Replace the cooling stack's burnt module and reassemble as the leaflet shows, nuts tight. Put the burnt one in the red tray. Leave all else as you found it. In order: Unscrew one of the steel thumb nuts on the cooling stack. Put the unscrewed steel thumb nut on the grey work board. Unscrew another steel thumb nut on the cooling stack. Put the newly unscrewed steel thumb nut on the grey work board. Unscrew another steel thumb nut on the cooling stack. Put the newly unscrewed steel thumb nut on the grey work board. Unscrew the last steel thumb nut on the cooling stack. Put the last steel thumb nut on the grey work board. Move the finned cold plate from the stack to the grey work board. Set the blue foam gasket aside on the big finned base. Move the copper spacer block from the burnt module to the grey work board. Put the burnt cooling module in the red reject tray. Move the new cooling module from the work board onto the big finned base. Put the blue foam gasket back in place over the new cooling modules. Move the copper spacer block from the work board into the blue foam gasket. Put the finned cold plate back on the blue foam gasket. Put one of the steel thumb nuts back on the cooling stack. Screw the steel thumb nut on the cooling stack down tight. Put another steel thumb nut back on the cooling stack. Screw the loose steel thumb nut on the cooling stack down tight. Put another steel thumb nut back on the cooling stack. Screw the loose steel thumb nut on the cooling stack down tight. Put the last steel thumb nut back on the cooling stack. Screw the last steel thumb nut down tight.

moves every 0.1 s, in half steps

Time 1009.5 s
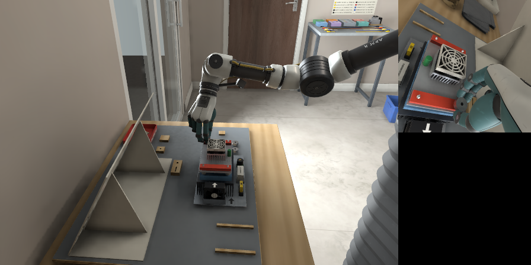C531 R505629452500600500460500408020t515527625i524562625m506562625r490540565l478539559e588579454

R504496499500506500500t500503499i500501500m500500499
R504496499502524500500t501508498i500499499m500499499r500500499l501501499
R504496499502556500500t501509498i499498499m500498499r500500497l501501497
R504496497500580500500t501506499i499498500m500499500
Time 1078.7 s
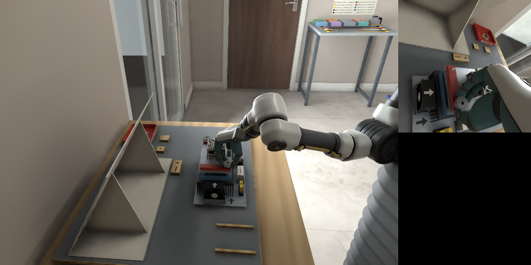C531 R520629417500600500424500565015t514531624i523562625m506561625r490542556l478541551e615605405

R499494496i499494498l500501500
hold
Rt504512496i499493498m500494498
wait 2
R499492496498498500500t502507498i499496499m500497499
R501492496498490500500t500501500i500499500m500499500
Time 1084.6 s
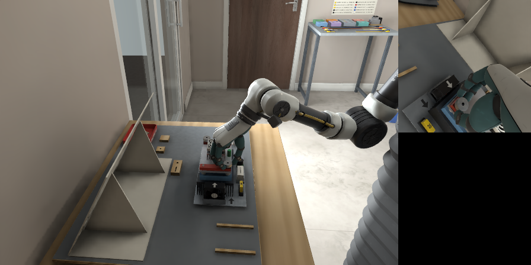C531 R520629417500600501404501473021t514528624i524564625m507564625r490542557l478542552e617608427

R502496500498404500500
R502496498498404500500r500500501l500499501
R502496498500404498500
R502496500500404498500
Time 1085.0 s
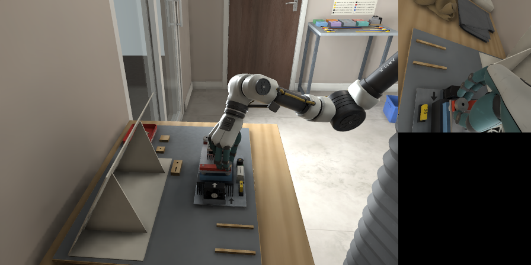C531 R520629416500600501451501413022t514528624i524564625m507565625r490541558l478541553e607601440

R500494500498410498500
R500494500498442498500
R502496498498476500500
hold
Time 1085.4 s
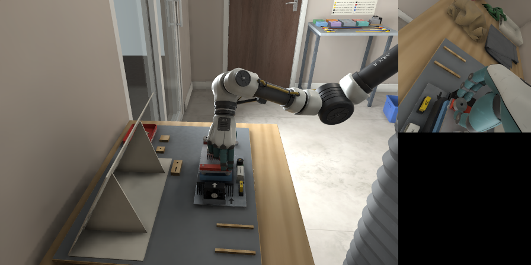C531 R519629416500600500483500401022t514528624i524564625m507565625r490541558l478541553e598595440

R504496499
hold
hold
R502496498500502500500t501505500i500496500m500496500r500499508l501498507
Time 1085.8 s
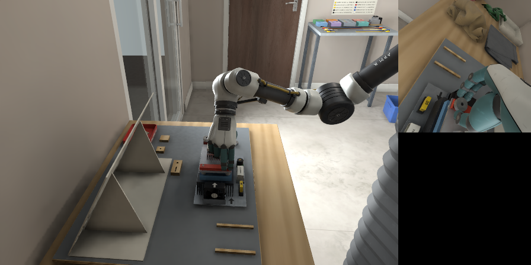C531 R520629417500600500483500401022t514528624i524564625m507565625r490541558l478540553e598595440

R502496498502504500500
R502498500502506500500t501500500i500496500m500496500
R504498497500512500500t501503499i500500499m499500500
R504498499500548500500t501509498i499498499m499498499r500500498l500501498
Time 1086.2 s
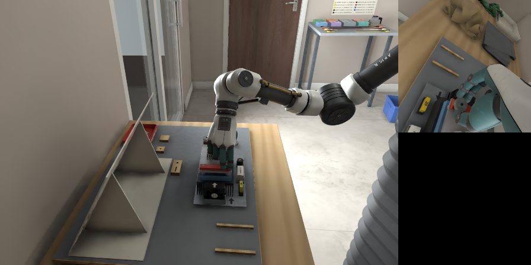C531 R519629417500600500475500403018t514529624i524562625m506562625r490540566l479539560e599596440

R504498499502590500500t502515496i499496499m499496498r500500497l501500497
R504496497500612500500t502515496i499495499l501501497
R503496495500616502500i499492498m500495498r500500497l501501497
R501496496500614502500t504513497r500500497
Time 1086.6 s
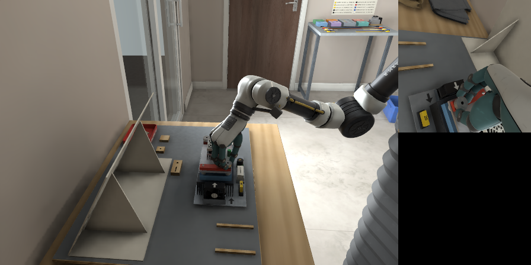C531 R520629417501600500420501441015t512532624i524562625m506561624r490540563l479540556e612605437

R501496496502612502500l500500498
R501496496502612502500m500495498r500500497l500500498
R501496496502610500500t505513496l500500498
R501496496502612500500
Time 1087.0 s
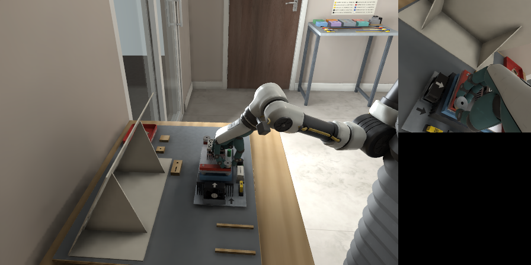C531 R520629417501600499403501525014t512532624i524562625m506561624r491540559l479540553e618608416

R501496496502612500500r499501498l500501498
R501494496504578501500
R499494496504534501500
Rt505513497r500501498l500501499
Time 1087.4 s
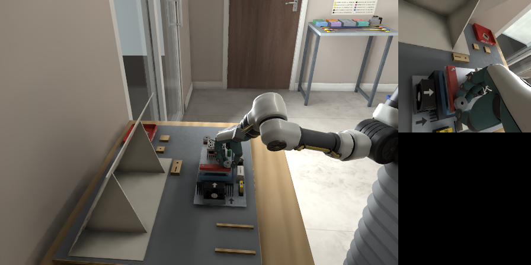C531 R520629417500600501424500566015t513532624i524562625m506561624r490541557l478541552e615605405

hold
Rt505511497i499494498m500496498r500501499
R499496496500498500500t502505498i499497499m500498499
R499496496500494500500t500499500i500501500m500501500r500499501l500499501
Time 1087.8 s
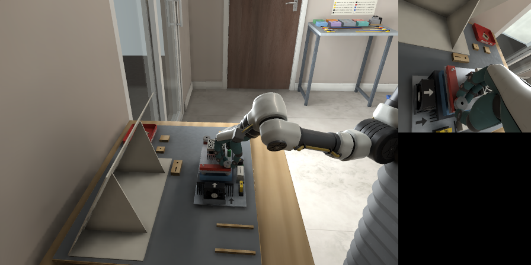C531 R520629417500600501424500565015t513531624i524562625m506561624r490542556l478542551e615605405

R499496496500466500500t500497500i500503500m500503500
R501496496498430500500i500503500m500503500
R502496500500410500500m500502500
R502496500500404500500t500499500
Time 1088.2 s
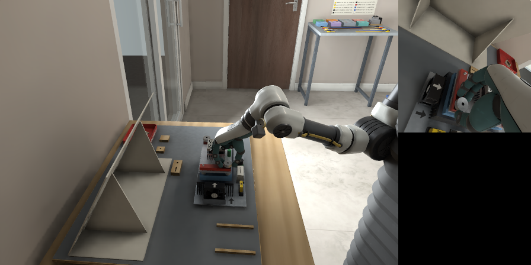C531 R519629417500600501402500520022t513528624i524565625m506564625r490541557l478541552e618608412

R502496500500404500500
R502496500498404500500
R502496500498402498500
R502496498498402498500t501500500m500501500r500500503l501499503
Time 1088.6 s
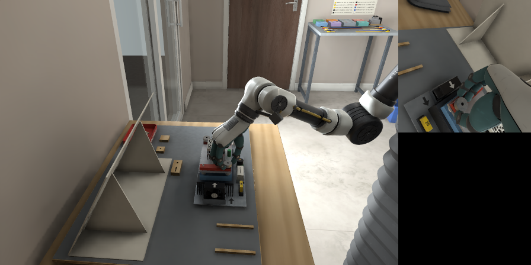C531 R520629417501600501412501453022t513528624i524565625m506564625r490541557l478541552e615607431

R502496498498404500500t502500500i500501500
R502496500498402500500
R502496500498402498500r500500502l500500502
R502496500498406498500r500500502
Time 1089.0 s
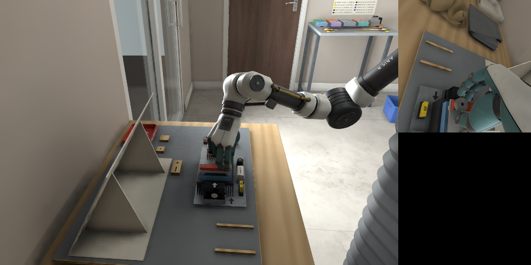C531 R520629417500600500463501407023t514527624i524566625m506565625r490541561l478540555e605599441

R502496500498436498500l500500502
R502496498500470500500m500501500r500500502
Rr500500502l500500502
R504496499500500500500r500500502
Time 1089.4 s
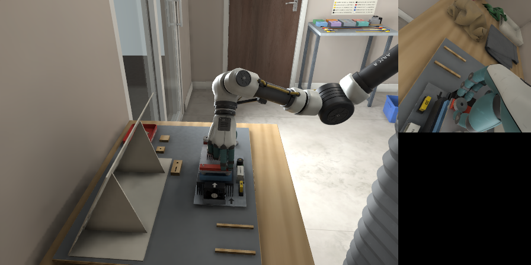C531 R520629417500600500483500401024t515527624i524566625m506566625r490541563l478540557e598595440

Rr500500502
Rt500504500i500497500m500498501r500500502l501499502
R502496498500502500500t500505500i500495500m500496500
R502496498500504500500t500505500m500496500
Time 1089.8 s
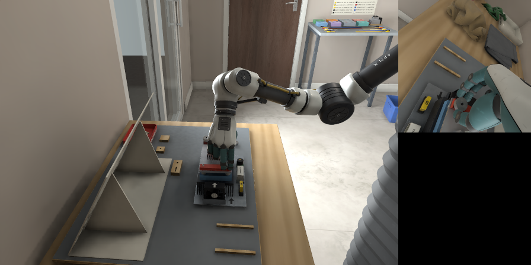C531 R520629417500600500483500402020t515529625i524564625m506564625r490541565l479539559e598595440

R502496498500506500500t500501500
R504498497500508500500t500505498
R504498497502540500500t501511497i499497499m500497499r500500497l500501498
R502498500502582500500t502516495i499495498m500495498l501500497
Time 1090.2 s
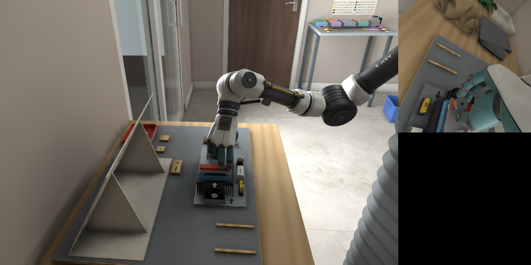C531 R520629417501600501470501405017t514530624i524562625m506562625r490541565l479539559e601597441

R504496497500608500500t502514496l501500497
R504496497500616502500t502514496i499493498m500494498r500500497l501500497
R501496496500614502500
R501496496502614502500t503513497r500500497l500500498
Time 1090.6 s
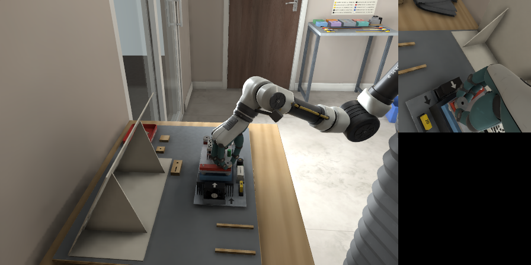C531 R520629417501600499407501464015t513532624i524561625m506562625r490541561l479539555e615606433

R501496496502610502500m500494497r500500497l500500498
R502496498502610500500
R500496498502614500500t505513496r500501497l500501498
R500496498504614499500
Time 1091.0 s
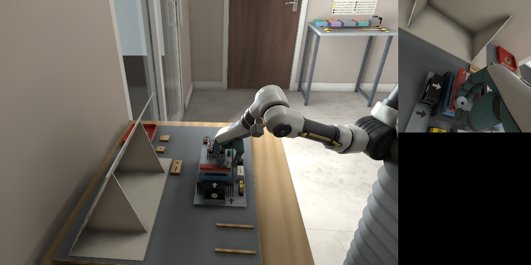C531 R520629417501600499409501541015t514532624i524561625m506562625r490541558l479540553e618608413

R501494496504588501500
R499494496502542502500r499501499l500501499
R500496498
hold
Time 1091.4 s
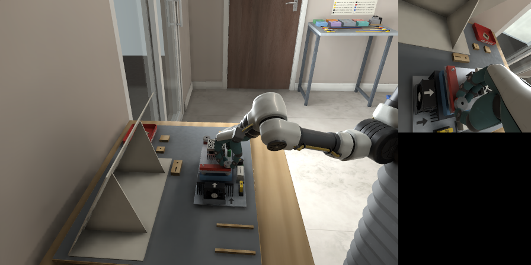C531 R520629417500600500424500566015t514531624i524561625m506561624r490542557l478541552e615605405

Rr500501499l500501499
Rt502506498i499497499m500497499
R500496498500498500500t500499500i500501500m500501500r500499500l500499500
R502496498500472500500t500498500i500502500m500503500r500499501l500499501
R502496498500436500500t500497500i500503500m500503500
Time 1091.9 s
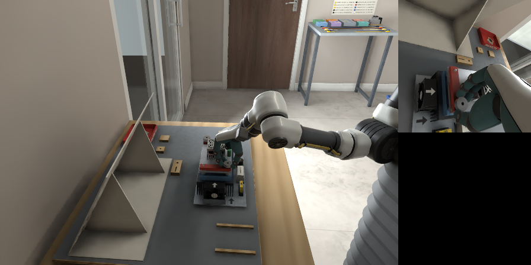C531 R520629417500600500416500554019t514529624i524563625m506564625r490541557l478541552e615606406

R502496500500412500500
R502496500500404500500
R502496500500402500500
R502498500500404500500i500501500r500500502l501500502
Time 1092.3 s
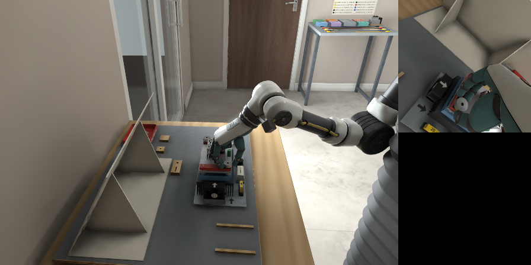C531 R519629417501600501400501498022t514528624i524564625m506565625r490541557l478541552e618608420

R504498499498402500500m500501500r500498503l501499504
R504496497498402500500i500501500r500499506
R502494498498402500500l500500502
R502496500498402498500t501500500l500500502
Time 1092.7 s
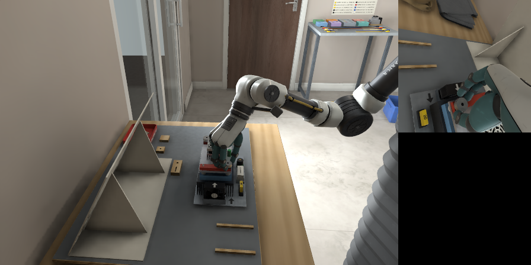C531 R520629417500600501431501428023t514527624i524566625m506566625r490540563l478540556e612604437

R502498500498404498500r500500502l501499502
R502496500498404498500r500500502l501499503
R502494500498428500500r500500502l500500502
R502494498498466500500
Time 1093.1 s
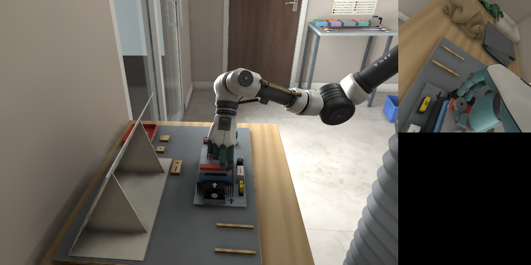C531 R519629417500600500479500402023t515527624i524566625m506566625r490540565l479539559e599596441

Rl500500501
hold
hold
hold
R502498500t500504500i500495500m500496500r500500501
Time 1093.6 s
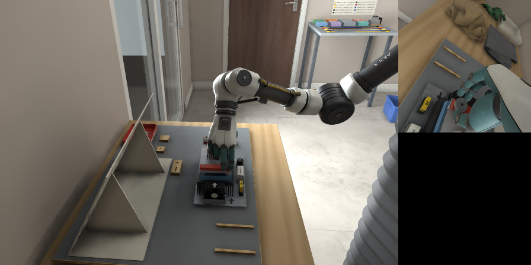C531 R520629417500600500482500402023t515527624i524566625m506566625r490540565l478539559e598595440

R502498500502504500500
Rt500504500i500495500
R502496498500512500500t500501500i500499500m500501500
R502498498500550500500t500506499i499497499m500499500r500500499l500500499
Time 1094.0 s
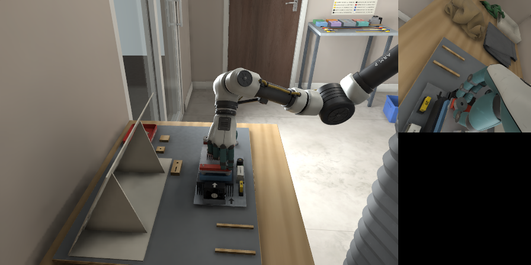C531 R519629417500600500478500402018t515529625i524562626m506562625r490540566l479539559e599596441

R504498499500590500500t501512497i499495498m500496499r500500497l501500497
R505498497500608502500t502515496i499493498m500495498
R504496497500614502500m500495498r500500497
R501496496500614500500t504514496i498492498m500493498r500500497l501501497
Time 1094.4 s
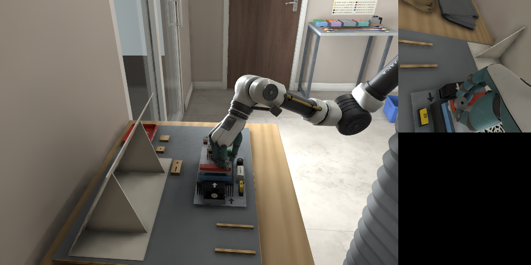C531 R520629417501600500426500432016t513531624i524561625m506562625r490540564l479539557e613605437

R501496496502612500500
R501496496502612502500r500500497
R501496496502612502500r500500497l500500498
R501496496502614500500
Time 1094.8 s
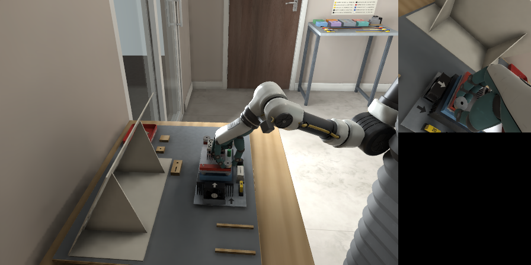C531 R520629417500600499401500516015t514531624i524561626m507561625r490540560l479540554e618608416

R501496496504610499500m499495497r500501497l500500498
R499496496504578499500
R499496496502534500500
Rt504514496r499501499l500501499
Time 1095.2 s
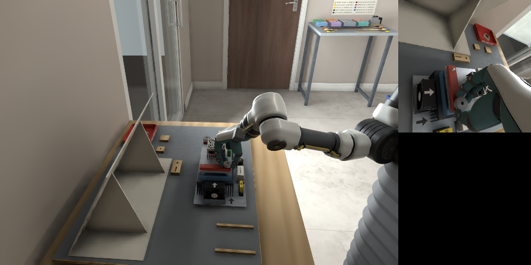C531 R520629417500600500424500565015t514531624i523561626m506561625r490541557l479540552e615605405

hold
Rt504512497i499493498m500496499r500501499
R502496498500498500500t501505499i500497499m500498499
R502496498500494500500t500499500i500501500m500501500r501499500l500499501
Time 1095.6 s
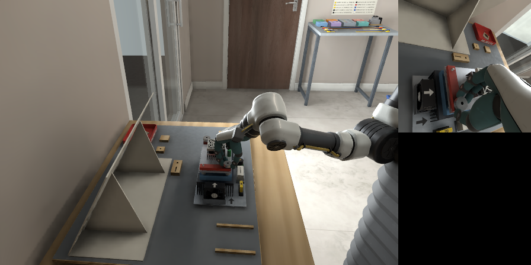C531 R520629417501600500424500565016t514531624i523561626m506561625r490542557l478541551e615605405

R500496498500466500500t500497500i500503500m500503500
R502496498500430500500t500497500i500503500m500503500
R502496500500408500500
R502496500500404500500i500503500r500500502l501500501
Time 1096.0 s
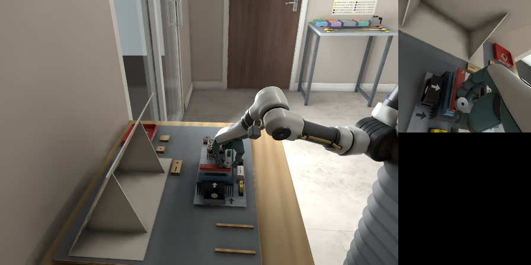C531 R520629417501600500404501529022t514527624i524565626m506564625r491541557l478540552e618608413

R502496500500404502500i500502500m500501500r500498503l501499504
R504498499498402500500t501500500i500501500r499500504l500499503
R504498497498402500500r499500504
R502496498498402500500r500500503l500500502
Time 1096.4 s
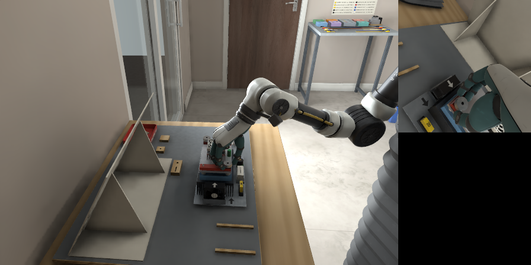C531 R520629417500600501408501460024t515527624i524566626m506565625r490540561l478539555e616607431

R502496498498404498500r500500502l501499502
R502496500498404498500m501501501r500500502l501500502
R502496500498404500500r500500502l500500502
R502496500498406500500r500500502
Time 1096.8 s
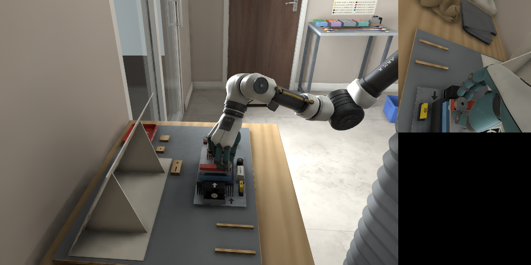C531 R520629417500600501447501415024t515527624i524566626m506566625r490540563l479539557e605600441

R502494500498432500500r500500502
R502494498l500500501
R504496499500494498500
R504496499
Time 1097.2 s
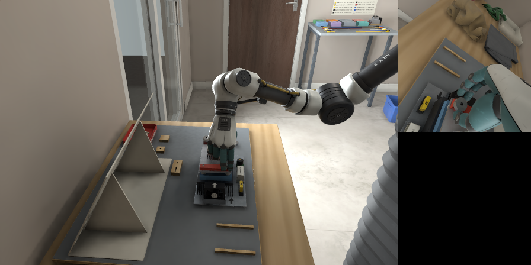C531 R520629417500600500483500401024t515527624i524566626m507566626r490540566l478539559e598595440

hold
Rt500504500i500495500m500495500
R502496498500502500500t500505500i500494500m500494500
R502496498500504502500t500505500i500493500m500494500
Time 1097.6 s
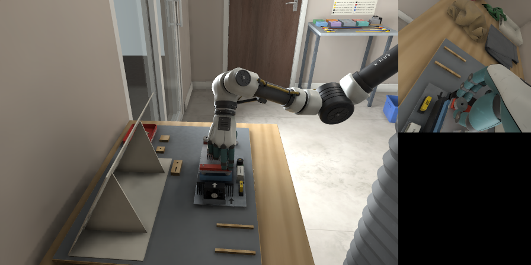C531 R520629417501600500483500401019t515529625i524563626m507563626r490540566l478539559e598595440

R502498498500506502500t500503499i500497499m500498499
Rt501515495i499493497m499493496r500501499l501501499
R502498500502504500500t503526490i498489495m499488494r500500497l501501497
R502496498500506500500t503527490i498488496m499487494
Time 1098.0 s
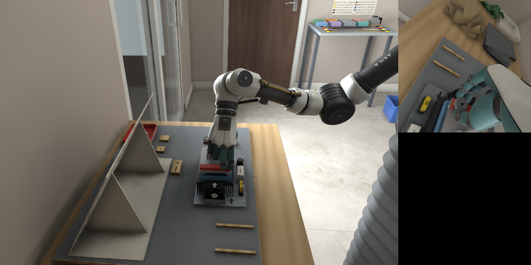C531 R520629417500600500480500402015t515531624i524560625m506561625r490540565l479539558e599596441

R502496498500526500500r500500497
R504496497500552500500i497488496r500500497l500500498
R504496497500568500500t503528488i497486494l500500498
R504496497500572502500t503529487m500488494r500500497l500501498
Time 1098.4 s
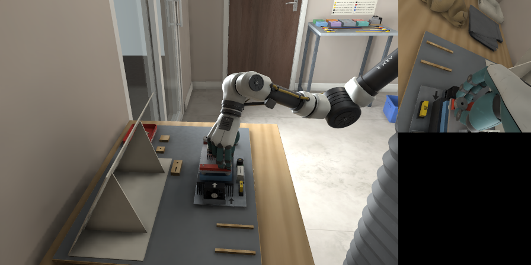C531 R520629417500600500456500410013t515532624i524560625m506560625r490540561l479540555e606600441

R502496498500572502500r500500497l500501498
R502496498500572500500t505529488m499487494l500501498
R501494496502572500500r500501498l500501498
R501496496502572500500
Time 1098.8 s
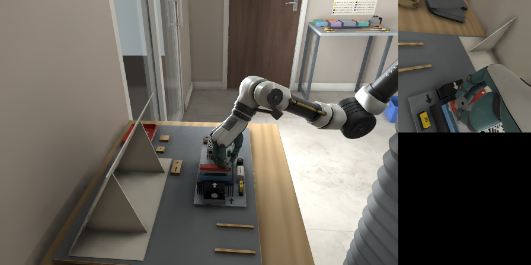C531 R520629417501600500414500449012t513532624i525559625m505560625r491540558l478541553e614606435

R500496498502570502500
R500494498502570502500t507529488i496487495r499501499l500501499
R500494498502572500500
R500496498502572500500
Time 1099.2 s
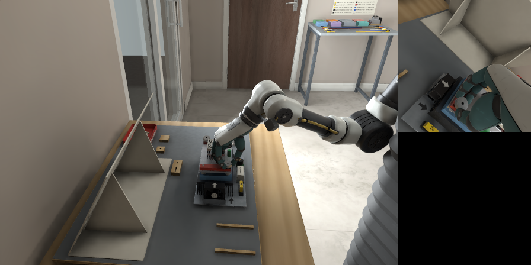C531 R520629417500600500400500498013t514532624i524560625m505560625r490541557l478542551e618609421

R500496498502572500500i497485494r500501499
R502494498502572500500
R502496498502570500500
R500496498502570500500
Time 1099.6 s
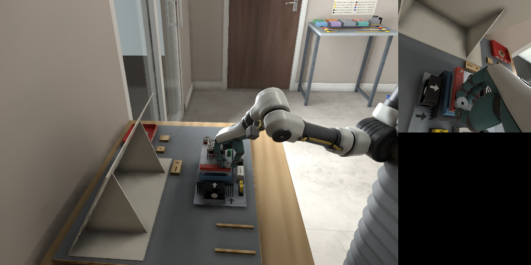C531 R520629417500600500409500542012t514532624i524560625m505560625r490542556l478542551e617607409

R500494498502550500500
hold
hold
hold
Rt503518494i498491497m501492497
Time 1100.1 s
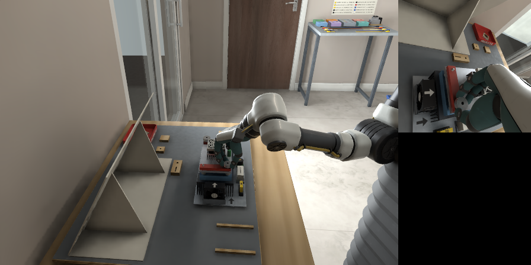C531 R520629417500600500424500565012t514532624i524560625m505560625r490542556l478542551e615605405

R502496498500498500500t500503499i500498499m500499499
Rt500498500i500502500m500502500
R502496498500490500500t500497500i500504500m499504500
R502496498500460500500t500497500i500504500
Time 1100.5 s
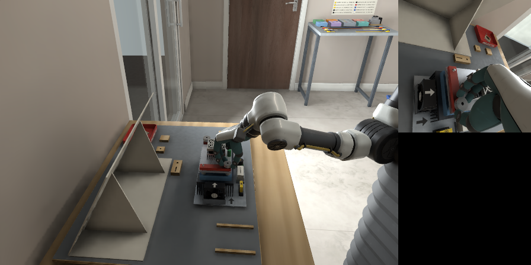C531 R520629417500600500422500563018t514529624i524562625m505562625r490542556l478542551e615605405

R502496500500426500500
R502498502500408500500i500501500
R502496502500402500500r500499501l500499501
R502496500500402500500
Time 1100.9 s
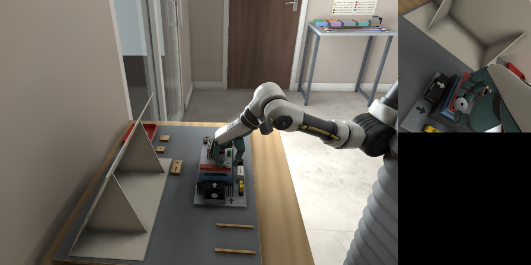C531 R519629417500600501400500499022t514527624i524565625m504564625r490542557l478542552e618608418

R504498497500402500500t501500500m501501500r500499502
R504498497498404500500i500501500l500500501
R502496498498402498500m501501500r500501504l501498503
R502496500498404498500m501501500l501498503
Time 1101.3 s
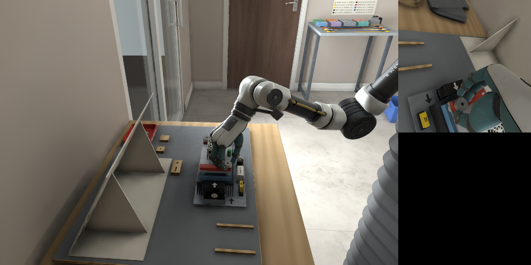C531 R520629417500600501424501435023t515527624i524566625m505565625r490541560l478540554e613605435

R502496500498402498500r500500504l500499503
R502496500498404500500r500500503l500500502
R502496498498410500500
R502496498498442500500r500500502l501500502
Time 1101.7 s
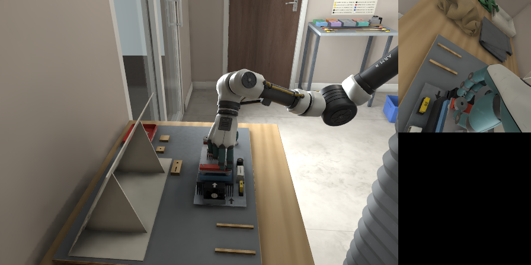C531 R520629417500600501473500404023t515527624i524566625m506566625r490542563l478540556e601597441

R502494498500476498500
Rl500500502
R504496499500500500500r500499501
Rt500505500i500496500m500495500r500499502l500499502
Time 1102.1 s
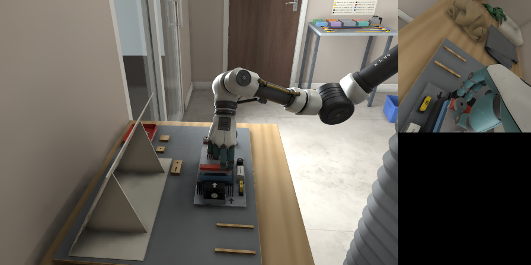C531 R520629417500600500483500401023t515527624i524566625m506566625r490541565l478540559e598595440

R502498500500502500500t500509500
R502498498500504500500t500506500i500496500
R504498497500506500500t500498500m500495500
R504498497500506500500t501506498i499497499m500497499
